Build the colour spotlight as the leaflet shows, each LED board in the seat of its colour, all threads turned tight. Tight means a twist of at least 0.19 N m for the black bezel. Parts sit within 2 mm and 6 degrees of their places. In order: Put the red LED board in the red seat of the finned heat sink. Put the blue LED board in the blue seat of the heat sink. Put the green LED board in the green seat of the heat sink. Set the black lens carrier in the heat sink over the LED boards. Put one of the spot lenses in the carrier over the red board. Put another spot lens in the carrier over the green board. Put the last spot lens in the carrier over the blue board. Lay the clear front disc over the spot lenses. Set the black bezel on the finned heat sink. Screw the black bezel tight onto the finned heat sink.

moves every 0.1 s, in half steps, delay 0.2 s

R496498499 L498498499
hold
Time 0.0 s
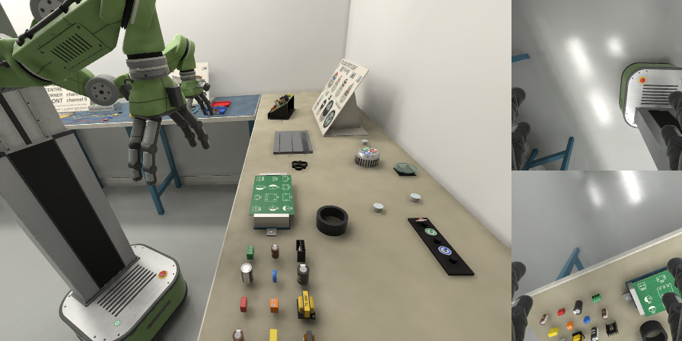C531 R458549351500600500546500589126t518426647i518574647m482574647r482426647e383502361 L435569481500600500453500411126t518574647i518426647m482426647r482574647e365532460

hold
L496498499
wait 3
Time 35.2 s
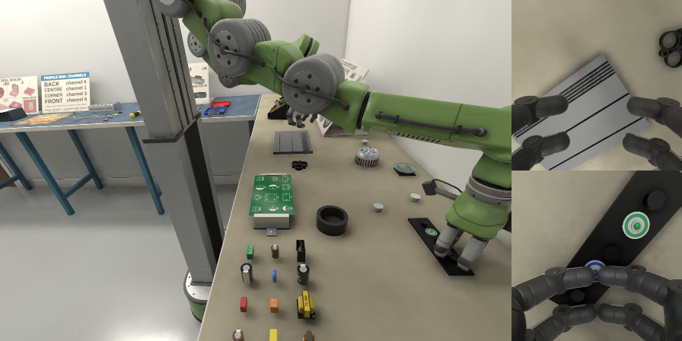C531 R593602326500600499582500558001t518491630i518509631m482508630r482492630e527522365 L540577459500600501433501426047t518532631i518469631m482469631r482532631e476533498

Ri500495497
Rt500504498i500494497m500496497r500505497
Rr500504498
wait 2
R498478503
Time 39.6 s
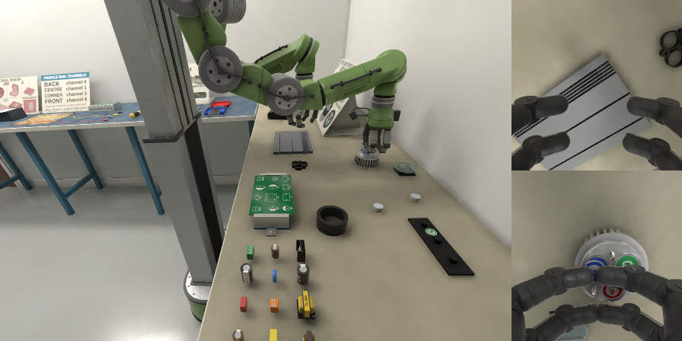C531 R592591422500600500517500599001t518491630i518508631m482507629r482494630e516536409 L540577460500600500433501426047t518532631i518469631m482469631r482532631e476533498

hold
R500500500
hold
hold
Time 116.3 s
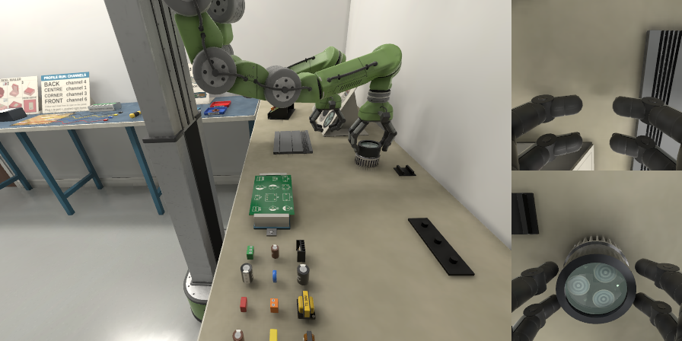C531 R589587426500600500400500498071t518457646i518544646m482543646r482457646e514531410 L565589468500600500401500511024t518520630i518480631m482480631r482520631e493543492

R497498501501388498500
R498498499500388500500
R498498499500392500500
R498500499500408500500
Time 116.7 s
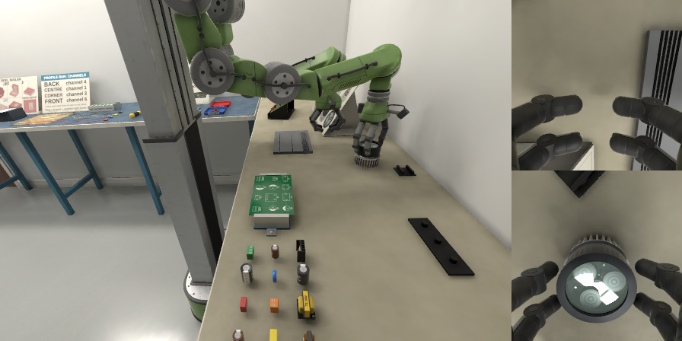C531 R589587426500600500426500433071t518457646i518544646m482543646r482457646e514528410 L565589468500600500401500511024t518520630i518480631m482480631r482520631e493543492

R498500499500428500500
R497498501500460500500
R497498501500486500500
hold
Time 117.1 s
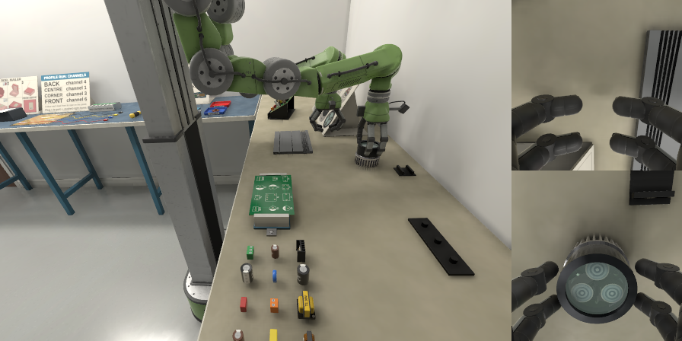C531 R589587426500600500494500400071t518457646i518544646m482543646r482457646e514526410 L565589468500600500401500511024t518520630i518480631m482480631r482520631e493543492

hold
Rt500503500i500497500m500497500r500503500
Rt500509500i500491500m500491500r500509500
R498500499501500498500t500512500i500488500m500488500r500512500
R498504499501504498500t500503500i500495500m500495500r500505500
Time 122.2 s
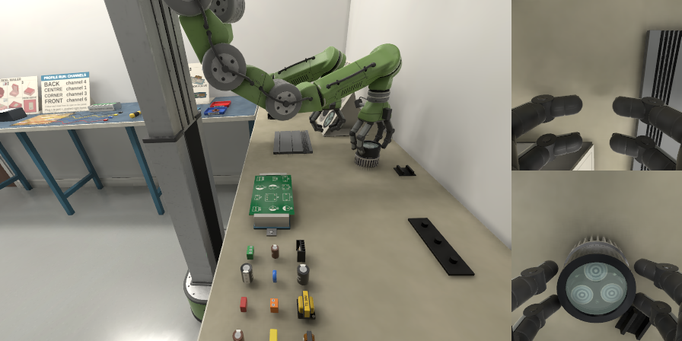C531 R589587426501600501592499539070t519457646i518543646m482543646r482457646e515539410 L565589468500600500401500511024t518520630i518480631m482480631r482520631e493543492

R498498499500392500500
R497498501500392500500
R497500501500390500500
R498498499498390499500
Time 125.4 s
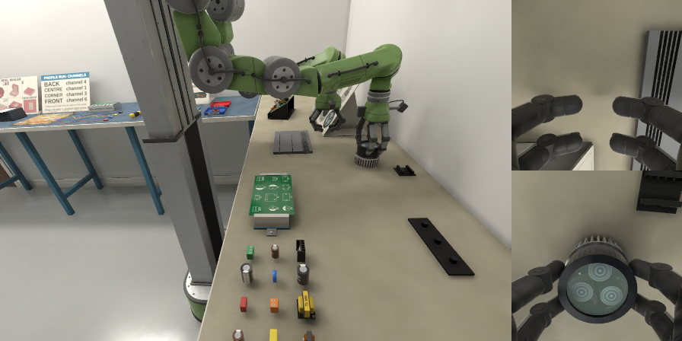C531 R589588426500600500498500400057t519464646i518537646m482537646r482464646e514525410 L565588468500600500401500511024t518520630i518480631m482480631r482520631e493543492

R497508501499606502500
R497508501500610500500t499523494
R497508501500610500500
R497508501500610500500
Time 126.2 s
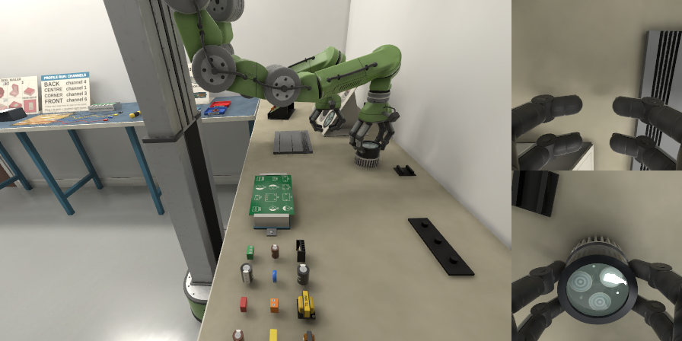C531 R590588426500600500401500488055t519466646i518536646m482536646r482465646e514531410 L565589468500600500401500511024t518520630i518480631m482480631r482520631e493543492

R496508502500612500500
R496508502500610500500
R497508501500610500500
R499508502500610500500
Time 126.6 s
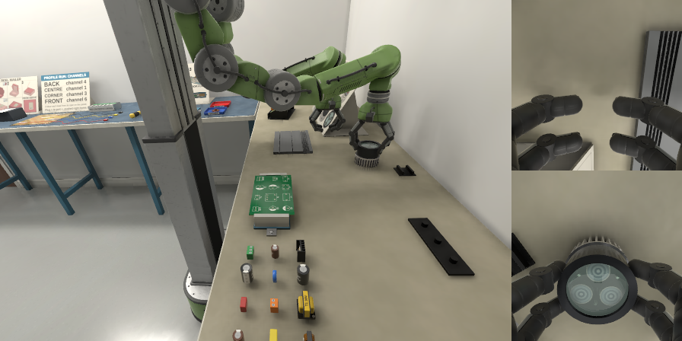C531 R589588426500600500423501563055t519465646i518536646m482536646r482465646e514533410 L565589468500600500401500511024t518520630i518480631m482480631r482520631e493543492

R499508502500612500500
R497508501500612500500
R497508501500610500500
R497508501500610500500
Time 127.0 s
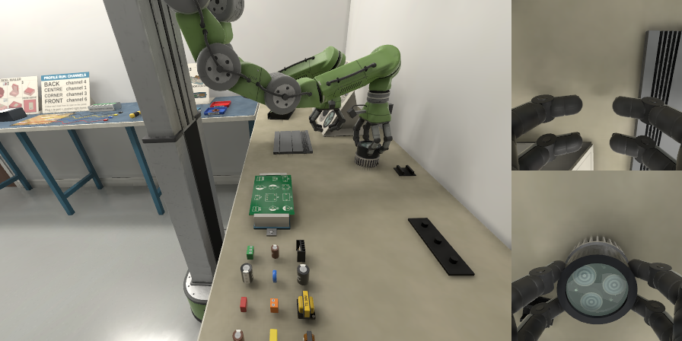C531 R589588426500600500492500600055t519465646i518536646m482536646r482465646e515536410 L564588468500600500401500511024t518520630i518480631m482480631r482520631e493543492

R497508501500610500500
R497508501500612500500
R497508501500602500500
R497508501500584500500
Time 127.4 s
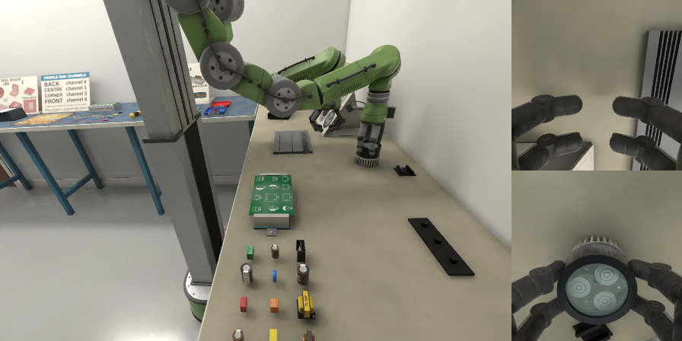C531 R589588426500600500566500575055t519465646i518536646m482536646r482465646e515538410 L565588468500600500401500511024t518520630i518480631m482480631r482520631e493543492

R497504501500558500500
R497500501500528500500
R497498501
hold
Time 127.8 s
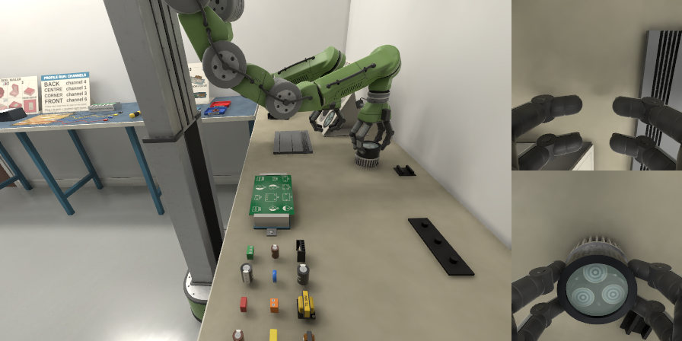C531 R589588426500600500597500524055t519465646i518536646m482536646r482465646e515539410 L565589468500600500401500511024t518520630i518480631m482480631r482520631e493543492

hold
Rt500517496i500473493m500473493r500526493
Rt500506499i500490499m500490499r500509499
Rt500499500i500501500m500501500r500499500
Rt500499500i500501500m500501500r500499500
Rt500499500i500502500m500501500r500499500
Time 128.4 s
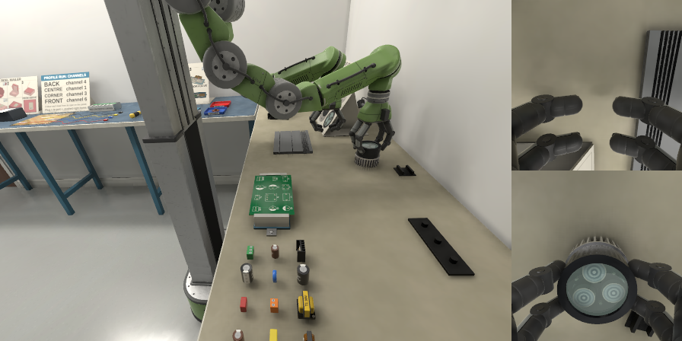C531 R589588426500600500598500521057t519464646i518537646m482537646r482463646e515539410 L565589468500600500401500511024t518520630i518480631m482480631r482520631e493543492

Rt500498500i500502500m500501500r500498500
Rt500495500i500505500m500505500r500495500
Rt499493500i500505500m500505500r500494500
Rt499496500i500503500r500496500
Rt499498501i500501501m500501501
hold
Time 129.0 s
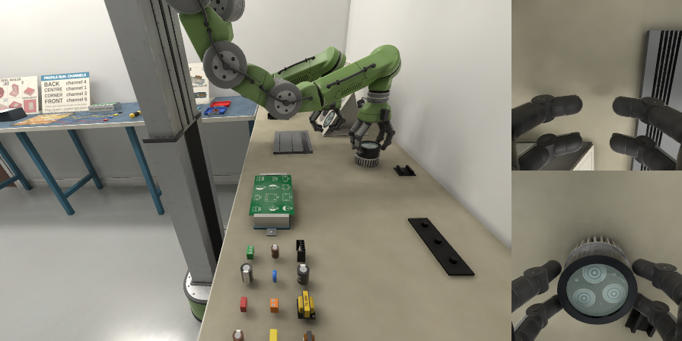C531 R589588426500600500598500521067t519459646i518542646m482542646r482459646e515539410 L565589468500600500401500511024t518520630i518480631m482480631r482520631e493543492

hold
R498498499500496500500
R498498499500472500500
R500496500500446500500
R498498499500420500500r500500501
R498498499500400500500
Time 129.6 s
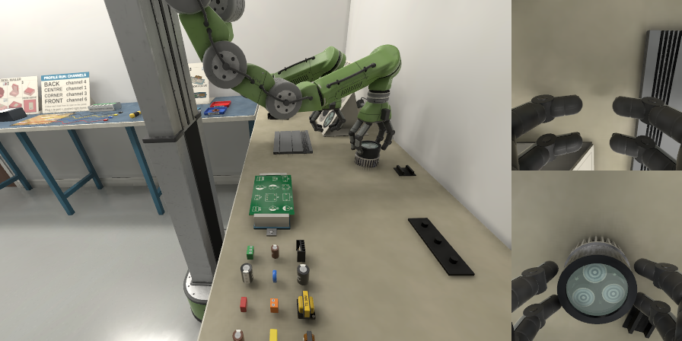C531 R589588426500600500596500529070t518457647i518543647m482543647r482457646e515539410 L565589468500600500401500511024t518520630i518480631m482480631r482520631e493543492

R498498499500392500500
R497500501500390500500
R497500501500390500500
R497498501500390500500
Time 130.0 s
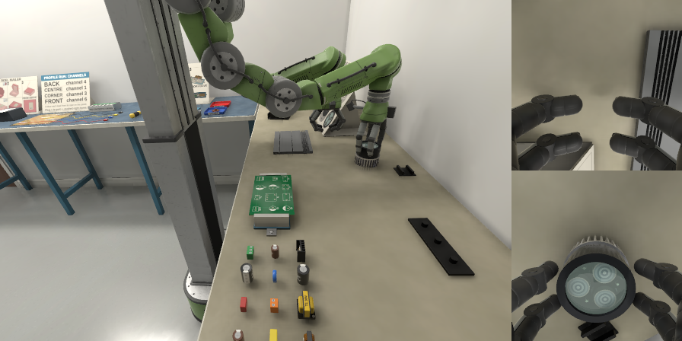C531 R590588426500600500557500582070t518457647i518543647m482543647r482457647e515538410 L565589468500600500401500511024t518520630i518480631m482480631r482520631e493543492

R498498499500390500500
R498498499500390500500
R498498499500390500500
R497498501500392500500
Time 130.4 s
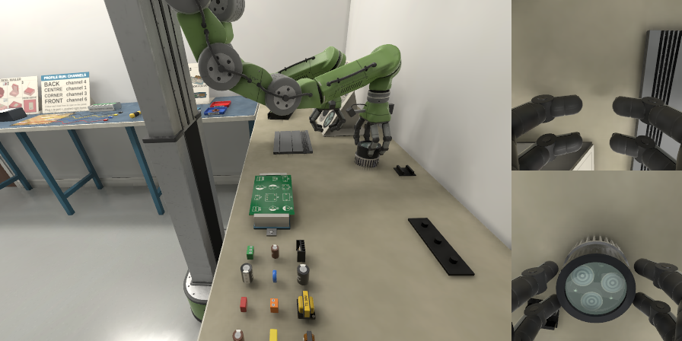C531 R590588426500600500480500598070t518457647i518543647m482543647r482457647e515536410 L565589468500600500401500511024t518520630i518480631m482480631r482520631e493543492

R497498501500392500500
R497500501500390500500
R498500499500390500500
R498498499500390500500
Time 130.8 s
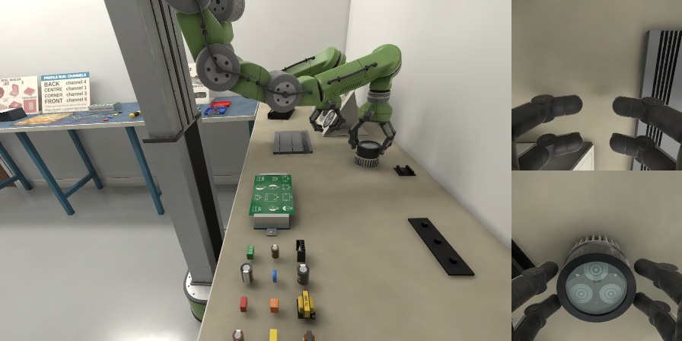C531 R590587426500600500415500553070t518457647i518543647m482543647r482457647e515534410 L565589468500600500401500511024t518520630i518480631m482480631r482520631e493543492

R498498499500390500500
R498498499500390500500
R497498501500392500500
R497498501501392498500
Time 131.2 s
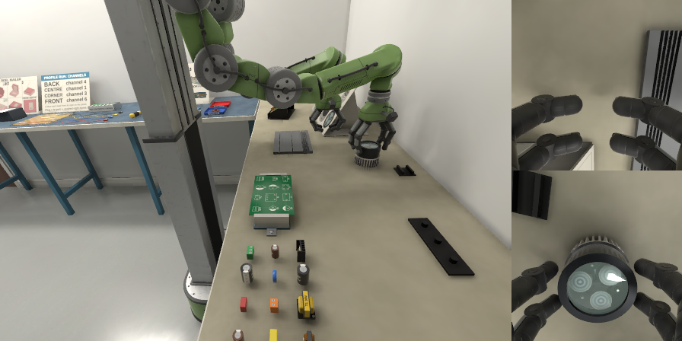C531 R590588426499600500403499475070t518457647i518543647m482543647r482457647e515531410 L565589468500600500401500511024t518520630i518480631m482480631r482520631e493543492

R496500499501390498500
R497498498500394500500
R498498499500408500500
R497498501500428500500
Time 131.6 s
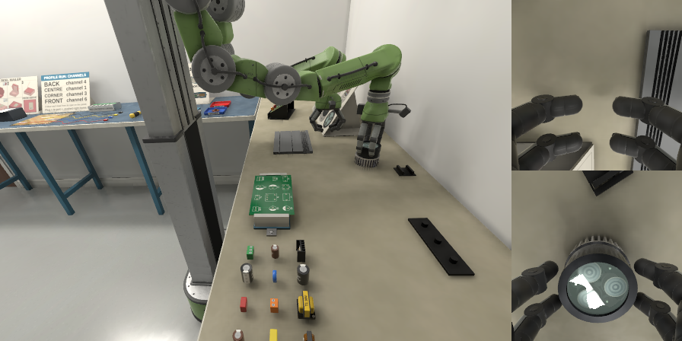C531 R589588426500600500451500413070t518457647i518543647m482543647r482457647e514529410 L565589468500600500401500511024t518520630i518480631m482480631r482520631e493543492

R497500501500460500500
hold
hold
R498498499500500500500
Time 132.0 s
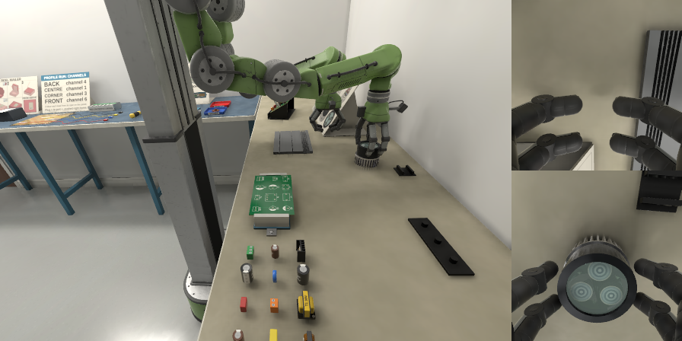C531 R589588426500600500501500400070t518457647i518543647m482543647r482457647e514527410 L565589468500600500401500511024t518520630i518480631m482480631r482520631e493543492

hold
R498498499
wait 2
Rt500505500i500495500m500495500r500505500
R497498501501500498500t500511500i500489500m500489500r500511500
R497502501t500512500i500488500m500488500r500512500
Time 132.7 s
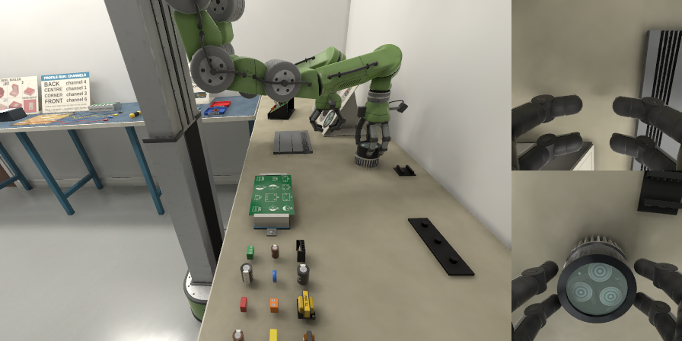C531 R590588426500600500502500400070t518457647i518543647m482543647r482457647e514527410 L565589468500600500401500511024t518520630i518480631m482480631r482520631e493543492

R498506499500504500500t500504499i500494499m500495499r500506499
R498506499500528500500t500511497i500481496m500482496r500517496
R498508499500554500500t500521494i500468490m500468490r500531490
R498508499500582500500t500525493i500463488m500463488r500536488
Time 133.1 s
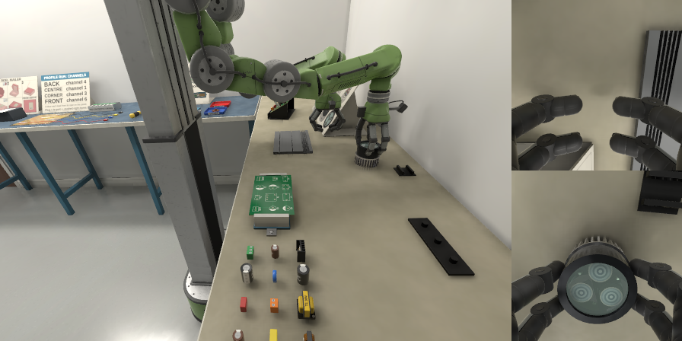C531 R590588426500600500499500400058t518463647i518537647m482538647r482463647e514527410 L564588468500600500401500511024t518520630i518480631m482480631r482520631e493543492

R498506499500600500500
R497506501500610500500
R497506501502612501500
R497506501502612501500
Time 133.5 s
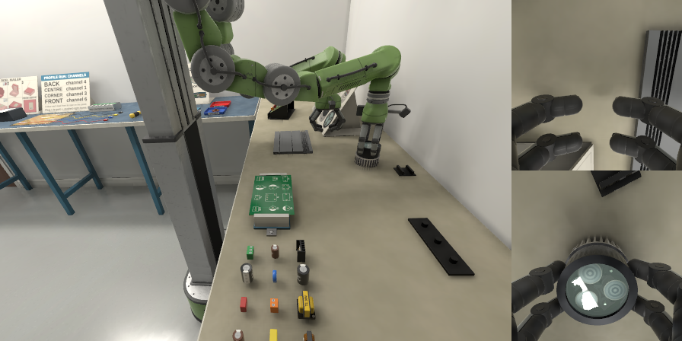C531 R590588426501600500449500414055t519465646i518536646m482536646r482465646e514530410 L565589468500600500401500511024t518520630i518480631m482480631r482520631e493543492

R497506501500610500500
R497506501500610500500
R497506501502612501500
R497506501502612501500
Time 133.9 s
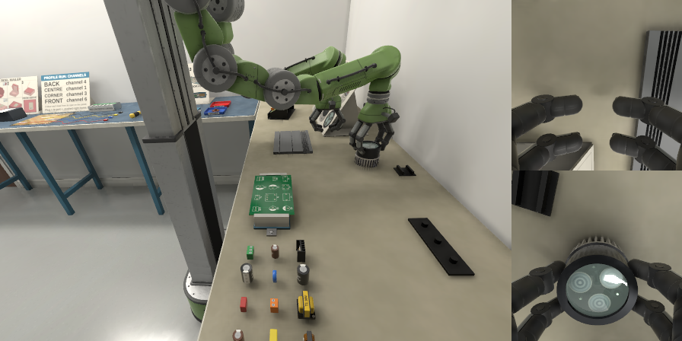C531 R590588426501600500401501487055t519465646i518536646m482536646r482465646e514532410 L565589468500600500401500511024t518520630i518480631m482480631r482520631e493543492

R497506501500610500500
R497506501500610500500
R497506501502610501500
R497506501502612501500
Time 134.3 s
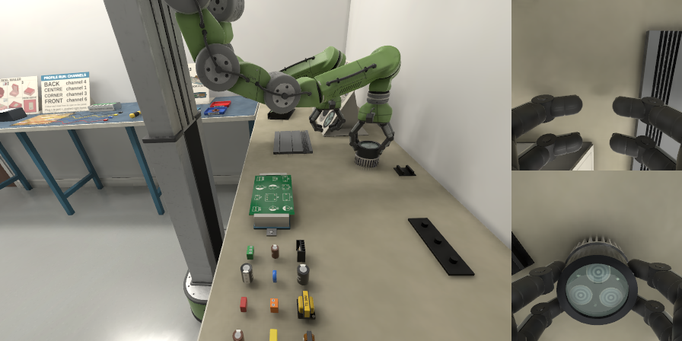C531 R589588426501600500422500563055t519465646i518536646m482536646r482465646e514535410 L565589468500600500401500511024t518520630i518480631m482480631r482520631e493543492

R497506501500612500500
R497506501500612500500
R499506502502610501500
R499506502502610501500
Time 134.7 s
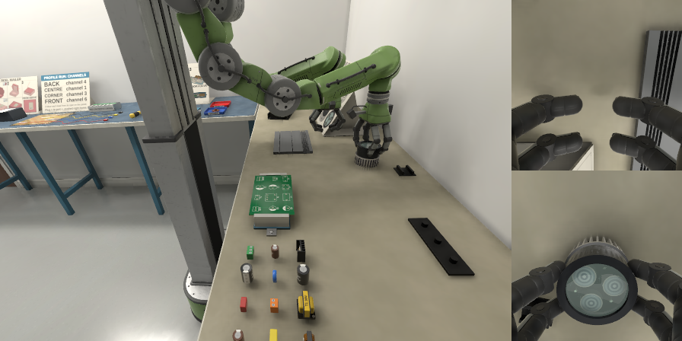C531 R589588426501600500492500600055t519465646i518536646m482536646r482465646e514537410 L565589468500600500401500511024t518520630i518480631m482480631r482520631e493543492

R498506499500610500500
R498506499500610500500
R498506499500608500500
R498506499500594500500
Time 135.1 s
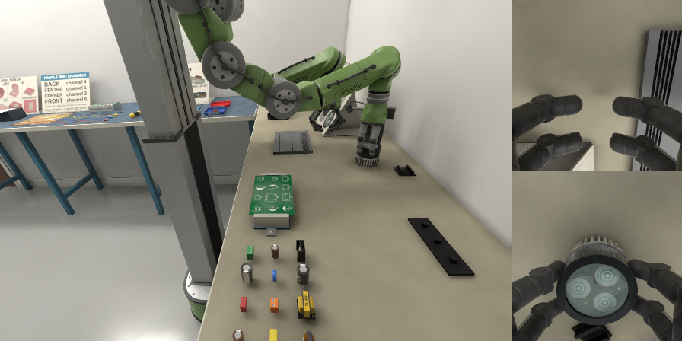C531 R589588426500600500566500575055t519465646i518536646m482536646r482465646e515538410 L565589468500600500401500511024t518520630i518480631m482480631r482520631e493543492

R498504499500574500500
R498500499500542500500
R498498499500516500500
R498496499
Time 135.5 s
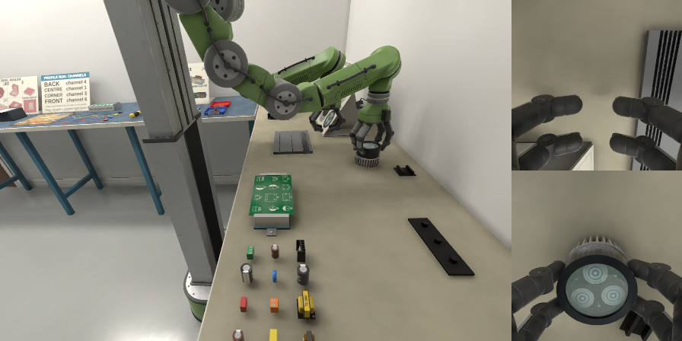C531 R589589426500600500596500528055t519465646i518536646m482536646r482465646e515540410 L565589468500600500401500511024t518520630i518480631m482480631r482520631e493543492

hold
hold
Lt500502502i500498501m500498502r500502502
Lt500512510i500487510m500487511r500513511
Lt500529517i500467517m500467517r500533517
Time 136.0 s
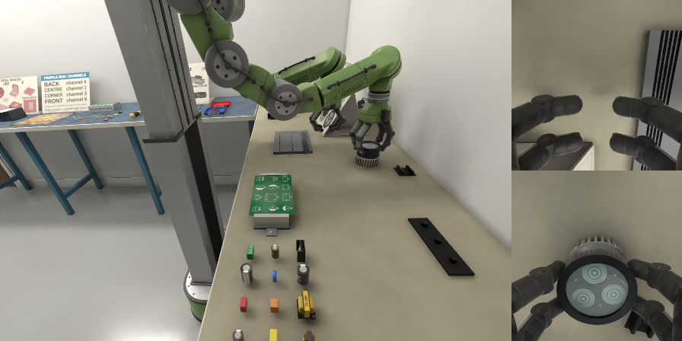C531 R590588426500600500598500521055t519465646i518536646m482536646r482465646e515540410 L565589468500600500401500511024t518520630i518480631m482480631r482520631e493543492

Lt500546515i500458515m500458515r500542515
Lt500540507i500462507m500462507r500538507
Lm500478500
Lt500511498i500486498m500487498r500514498
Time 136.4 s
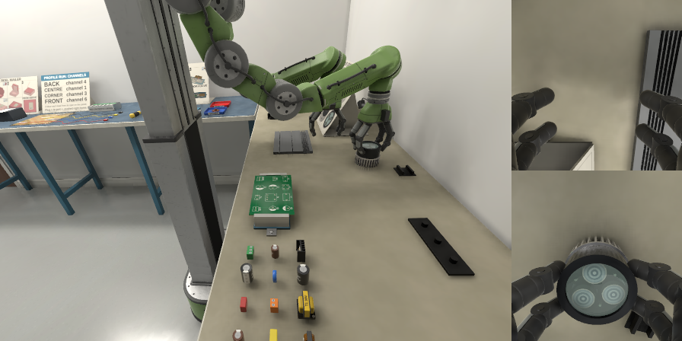C531 R590588426500600500598500521055t519465646i518536646m482536646r482465646e515540410 L565589468500600500401500511095t518556649i518445649m482445649r482555649e493543492

hold
hold
hold
Rt500512497i501481496m501481496r501518496 L483496486500516490500t500493500i500505500m500505500r500495500
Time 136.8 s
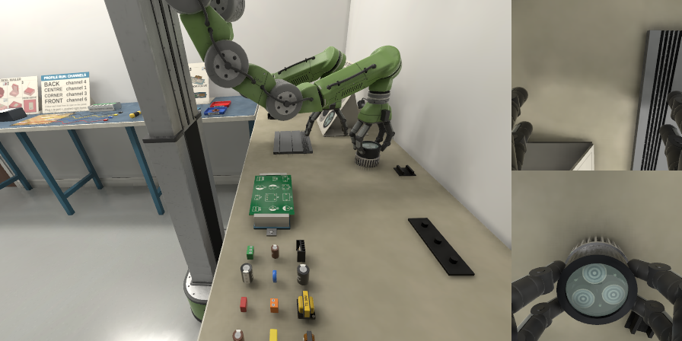C531 R590588426500600500598500521055t519465646i518536646m482536646r482465646e515540410 L565589468500600500401500511126t518574647i518427647m482427647r482573647e493543492

Rt500501500i500499500m500499500r500501500 L465494469502534480500t500488500i500511500m500511500r500489500
Rt500499500i500501500m500501500r500499500 L447492454502554470500i500511500m500511500r500489500
R496496499501496498500t500499500i500502500m500502500r500499500 L436490444502566462500t500491499i500510499m500510499r500490499
R497496501501472498500t500498500i500501500m500501500r500499500 L430490440505574457500t500494499i500510499m500510499r500490499
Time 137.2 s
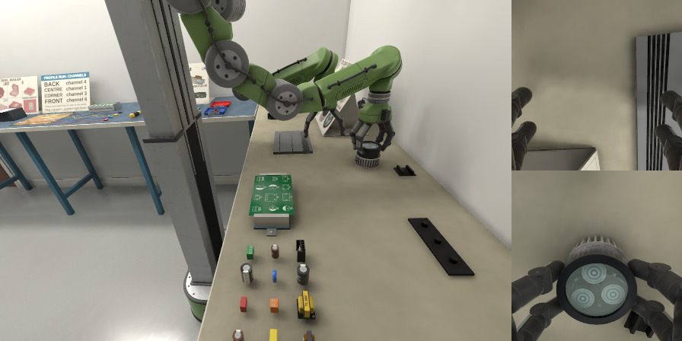C531 R590588426500600500598500521057t519464646i518537646m482537646r482463646e515540410 L561588464510600500404510528115t518565647i518434647m482434647r482566647e488545493

R497496501500444500500t500498500i500502500m500502500r500498500 L434492438510576454500t500494499i500510499m500511499r500490499
R497498501500416500500t500494500i500505500m500505500r500494500 L460492438516576452500t500495500i500511500m500511500r500489500
R497500501500398500500m500506500 L495496441522572450500t500494500i500505500m500506500r500495500
R500500500498390499500i500503500m500504500r500496500 L534506443531568448500t500493500i500505500m500504500r500495500
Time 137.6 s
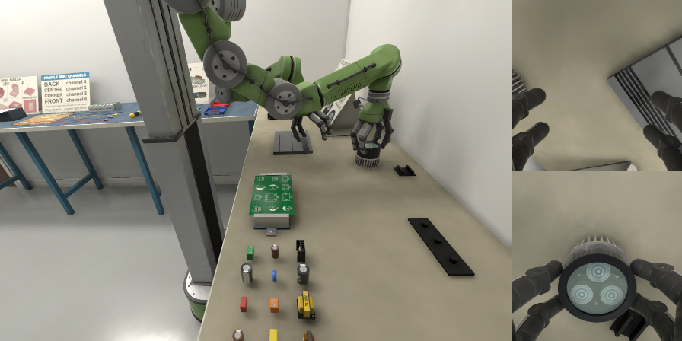C531 R589588426500600500588499547062t519461646i518539646m482540646r482461646e515539410 L548586451539592492440532573095t518557646i518446646m482446646r482554646e470550504

R501500498498386499500m500501500r500499500 L561516447536564447500t500501500i500505500m500506500r500495500
R498500499500386500500 L571524449539556447500t500493501i500519499m500519499r500481499
R496498499500388500500 L566528453538550448500t500499500i500501500m500500501r500499500
R497496501500388500500 L552526463531540458500t500494500i500503500m500503500r500497500
